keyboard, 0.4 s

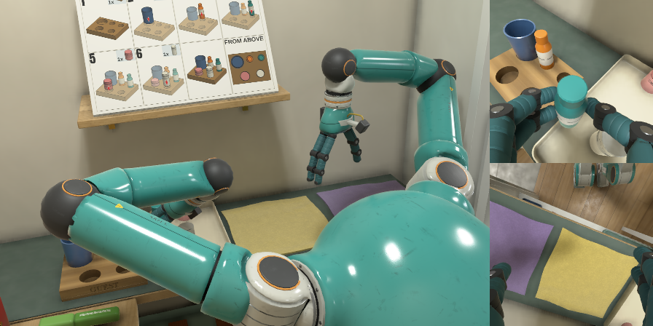R 183 479 1004, 0 100 0, -77 0 -64, 126, tips 0 -75 146, 12 74 147, -12 74 147. L -230 571 955, -63 65 42, 55 -1 83, 25, tips 0 21 145, 12 -20 146, -12 -22 146. Base. Camera 703, -2 42 91, 100 6 0

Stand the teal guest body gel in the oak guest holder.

L> a71 f19 w34 q7 x15
